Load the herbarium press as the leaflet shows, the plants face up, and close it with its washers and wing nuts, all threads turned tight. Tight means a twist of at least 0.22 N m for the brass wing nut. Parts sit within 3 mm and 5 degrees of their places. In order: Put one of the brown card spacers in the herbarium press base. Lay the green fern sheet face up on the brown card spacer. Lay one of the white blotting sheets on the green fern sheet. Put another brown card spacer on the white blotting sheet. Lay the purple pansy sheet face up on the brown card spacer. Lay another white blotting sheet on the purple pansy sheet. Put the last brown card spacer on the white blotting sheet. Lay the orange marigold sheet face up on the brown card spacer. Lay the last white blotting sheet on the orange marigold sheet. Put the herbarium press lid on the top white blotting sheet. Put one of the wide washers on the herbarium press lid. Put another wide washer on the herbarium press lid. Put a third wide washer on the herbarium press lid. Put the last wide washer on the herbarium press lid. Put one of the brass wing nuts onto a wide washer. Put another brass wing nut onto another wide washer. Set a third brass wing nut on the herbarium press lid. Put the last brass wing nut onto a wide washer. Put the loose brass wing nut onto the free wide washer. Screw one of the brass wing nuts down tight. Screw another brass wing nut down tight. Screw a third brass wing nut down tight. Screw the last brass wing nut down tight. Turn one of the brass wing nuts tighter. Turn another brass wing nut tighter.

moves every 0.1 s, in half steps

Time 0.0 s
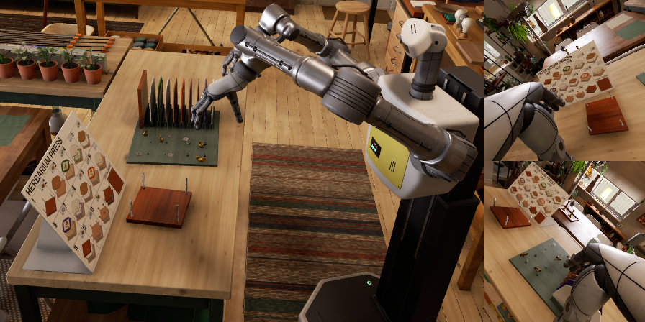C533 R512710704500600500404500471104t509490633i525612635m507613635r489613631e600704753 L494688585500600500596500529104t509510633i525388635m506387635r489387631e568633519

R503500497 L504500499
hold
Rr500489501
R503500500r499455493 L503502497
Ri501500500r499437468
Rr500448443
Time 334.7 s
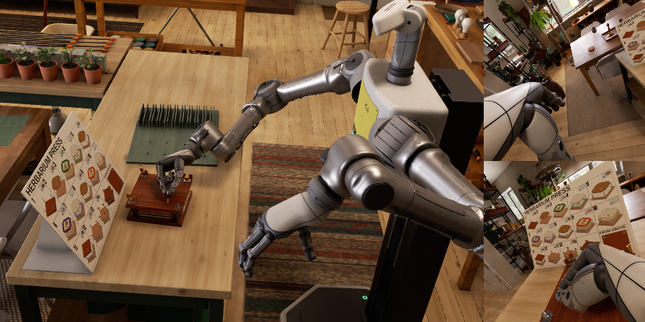C533 R458751584501550413400503500000t517543634i518558635m507549568r489547560e539725697 L527673435500600500596500527104t509510633i525388635m506387635r489387631e629659440

R501504507511500500500t500512496
R501504507508500500500t500512496i502489496
R501504507508498500500t500512496
R503504506508498500500t500512496
R503504506508500500500t500511496
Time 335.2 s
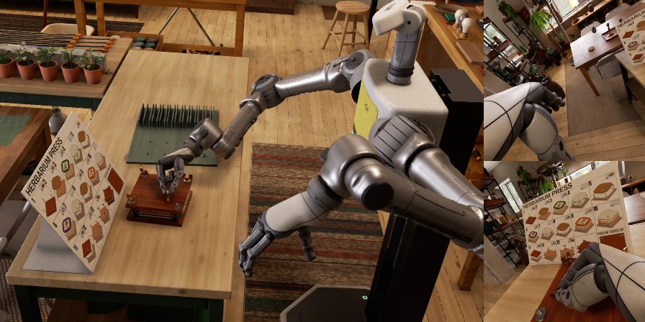C533 R458753586502558418400503499000t517543634i518558635m507549568r489547560e536721698 L527673435500600500596500527104t509510633i525388635m506387635r489387631e629659440

Rt500511496
R501502501503500500500t500511496
Rt500511496
Rt500511496
Rt500511496
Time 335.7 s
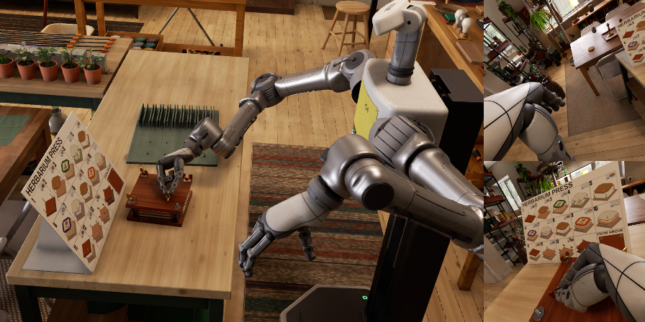C533 R458753586502559419400503500000t517543634i518558635m507549568r489547560e535720698 L527673435500600500596500527104t509510633i525388635m506387635r489387631e629659440

R503504503504500502500t500511496
R501506504507500502500t500511496e489482500
R501506504508500500500t500511496
R501506504508500500500t500511496
R501506504510500502500t500511496
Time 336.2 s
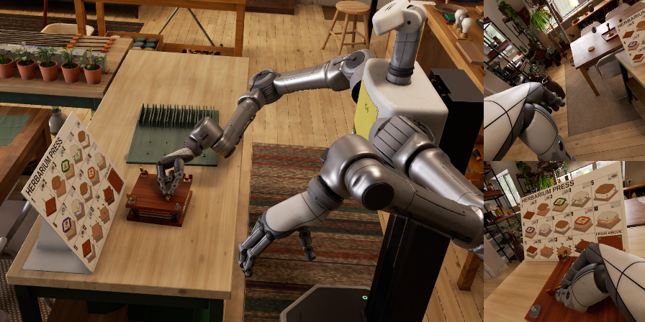C533 R458754587501564424400502500000t517543634i518558635m507549568r489547560e534717698 L527673435500600500596500527104t509510633i525388635m506387635r489387631e629659440

R501506504511500500500t500511496
R501506504510500499500t500511496
R503504503508500500500t500511496
Rt500511496
Rt500511496
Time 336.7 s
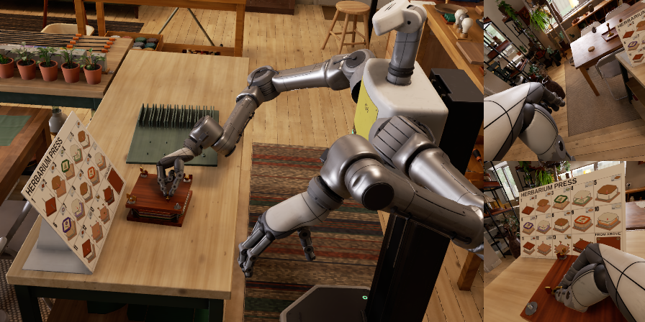C533 R458755587501570428400502500000t517543634i518558635m507549568r489547560e532714698 L527673435500600500596500527104t509510633i525388635m506387635r489387631e629659440

Rt500511496
Rt499511496
R501502501t499508497i501491497
Rt500503499i501497499
Rt500499500i500501500
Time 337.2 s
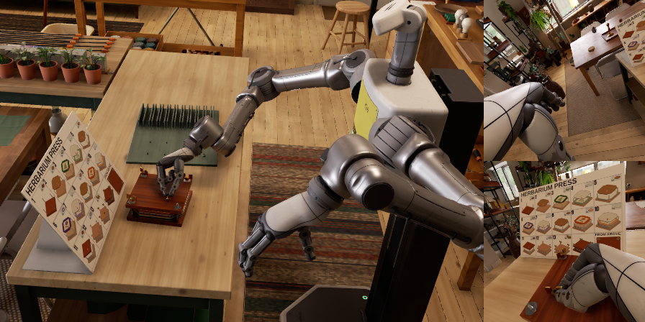C533 R458755587501570428400502500000t517543634i518559635m507549568r489547560e532714698 L527673435500600500596500527104t509510633i525388635m506387635r489387631e629659440

hold
Rt500499500i500501500
hold
Rt500497500i500503500
Rt499495500i499505500m500499503r500499503
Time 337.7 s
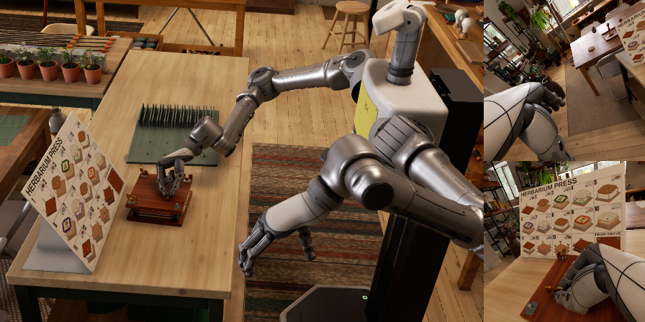C533 R458755587501570428400502500000t517540634i518561635m507549568r489547560e532714698 L527673435500600500596500527104t509510633i525388635m506387635r489387631e629659440

Rm500498505r500497506
Ri499503500m500499508r500497507
Rr500498507
Rt500499500m499501504
Rm499500502r500500503
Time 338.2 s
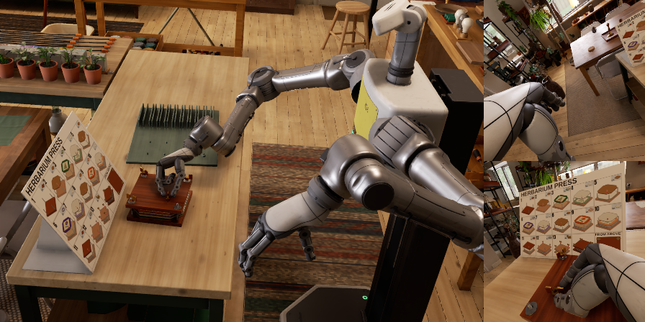C533 R458755587501570428400502500004t516536634i517565635m507547577r489543570e532714698 L527673435500600500596500527104t509510633i525388635m506387635r489387631e629659440

Rm500500502
Rm500500502r500500501
R503498503506500500500m500500502
R501492501511500500500
R501486499521500502500
R501482499531500501500
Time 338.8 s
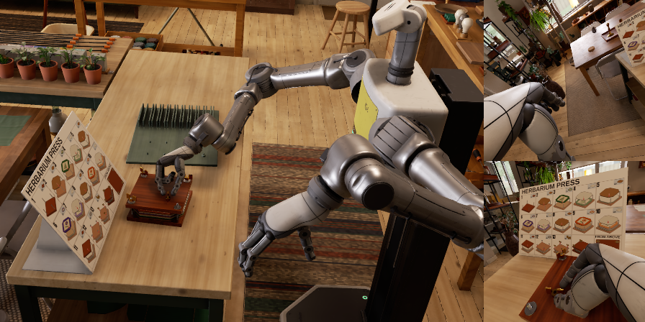C533 R458754587501574433400501500005t516536634i517565635m507547580r489543571e529709697 L527673435500600500596500527104t509510633i525388635m506387635r489387631e629659440

R501478499534498501500
R503482497537498501500e457428469
R503486497537498501500e457430461
R501486499537498501500e463434461
R501488499537496501500e466440455
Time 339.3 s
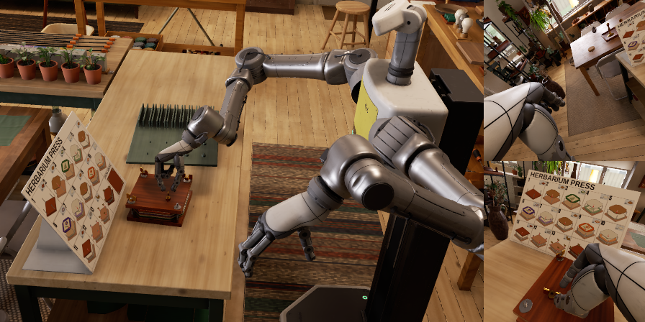C533 R458750588500593463400500499005t516536634i517565635m507547580r489543571e518692689 L527673435500600500596500527104t509510633i525388635m506387635r489387631e629659440

R503490497537496501500e467446448
R503490497537498501500
R503492497537498501500
R501494499528498501500
R501496499520498500500
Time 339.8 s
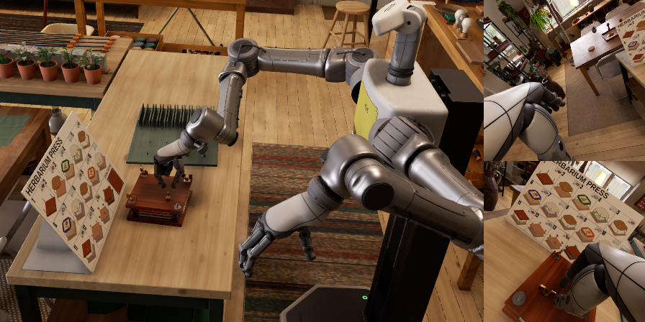C533 R458748588500600495400500497005t516536634i517565635m507547580r489543571e512681676 L527673435500600500596500527104t509510633i525388635m506387635r489387631e629659440

R501498501511498500500
hold
hold
hold
R502506496500498500500
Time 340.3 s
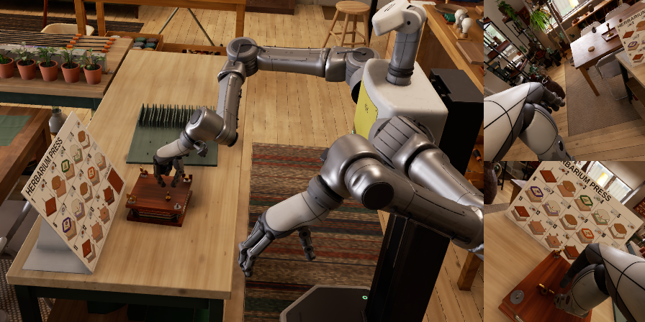C533 R458747588500600500400500496005t516536634i517565635m507547580r489543571e511679674 L527673435500600500596500527104t509510633i525388635m506387635r489387631e629659440

R503512492500496500500
R503516492500496500500
R502520493500496500500
R500520497
R501518501e497500491
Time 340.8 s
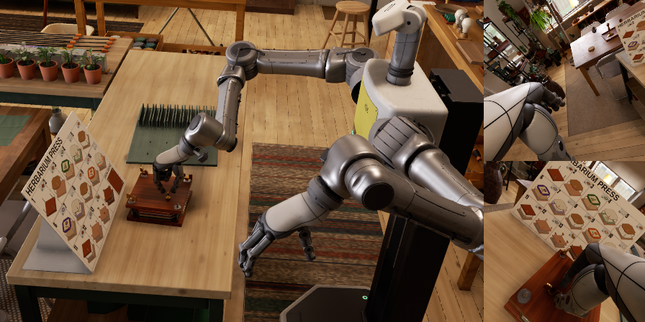C533 R458752586500600500400500492005t516536634i517565635m507547580r489543571e511682672 L527673435500600501596500527104t509510633i525388635m506387635r489387631e629659440

R503514503e499498496
R503508503e499500496
R503504500e500504497
Re500504497
R501502501
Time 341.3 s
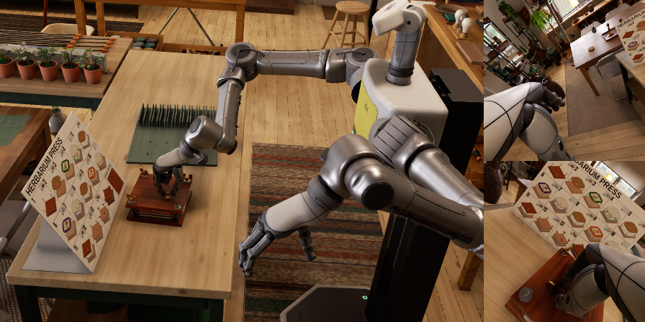C533 R458754586500600500400500492005t516536634i517565635m507547580r489543571e511683672 L527673435500600500596500527104t509510633i525388635m506387635r489387631e629659440

hold
Rt500501500i500499500
Rt501504500i501495500
hold
Rt500504500i500495500
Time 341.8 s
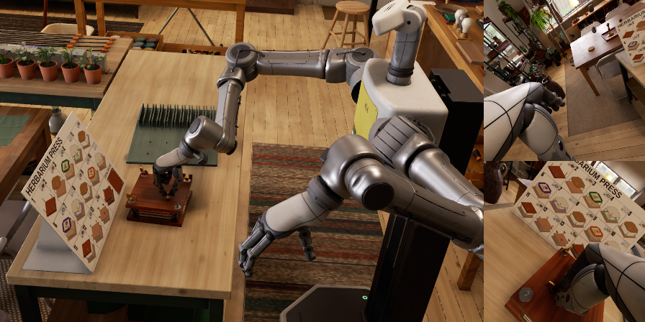C533 R458754586500600500400500492000t517539634i518561636m507547580r489543571e511683672 L527673435500600500596500527104t509510633i525388635m506387635r489387631e629659440

Rt500503500i500495500
Rt500503500i500495500
Rt501503501
Rt500502499i501496498
Rt501507497i502492496m500500498r500500498
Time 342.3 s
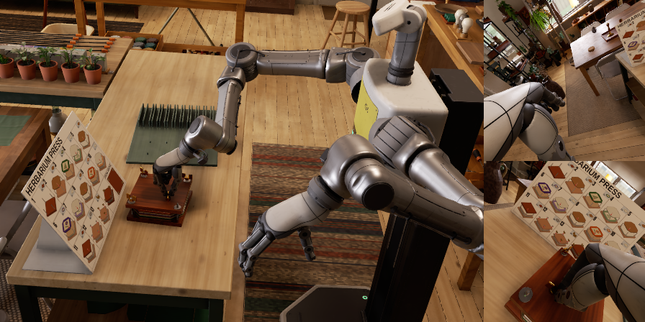C533 R458754586500600500400500492000t517541635i518557636m507547580r489543571e511683672 L527673435500600500596500527104t509510633i525388635m506387635r489387631e629659440

Rt501512495i502488495m500500496r500500497
Rt501512496r500500497
R503496503t501511496i502488496m500500497r500500497
R503492503t501511496m500500497r500500497
R501488501t501511496m500500497r500500497
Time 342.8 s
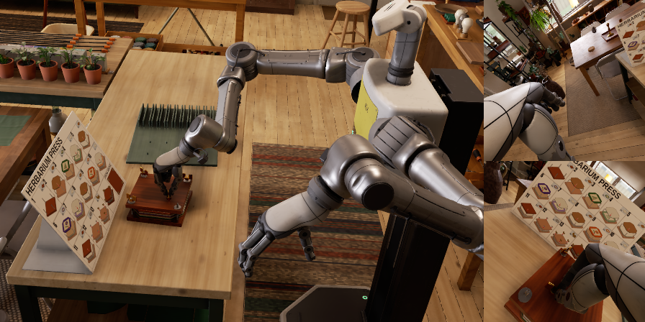C533 R458753586500600500400500492000t517542634i518557636m507547574r489543566e511683672 L527673435500600500596500527104t509510633i525388635m506387635r489387631e629659440

R501484501t501511496m500500497r500500497
R503478503t501511496m500500497r500501497
R503474503
R501474501t501511496m500500497r500501498
R501478501
